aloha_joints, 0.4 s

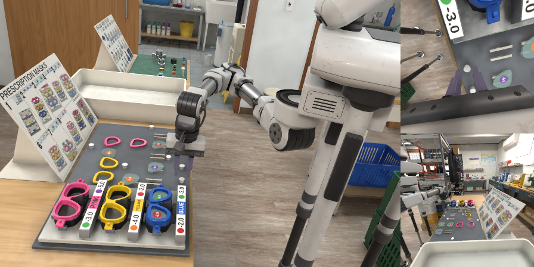R joints 50 96 -81 141 -79 91 -19, 520 110 47, 0 0 -100, 93 36 0, 26. Torso joints 594. Base. Camera 252 901 619, 25 -85 -46, -94 -33 11
[0.874, 1.674, -1.409, 2.467, -1.385, 1.587, -0.331, 0.23, 0.594, 0.000, 0.000, 0.000]

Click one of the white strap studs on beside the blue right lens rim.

[0.871, 1.670, -1.430, 2.471, -1.404, 1.579, -0.326, 0.23, 0.594, 0.000, 0.000, 0.000]
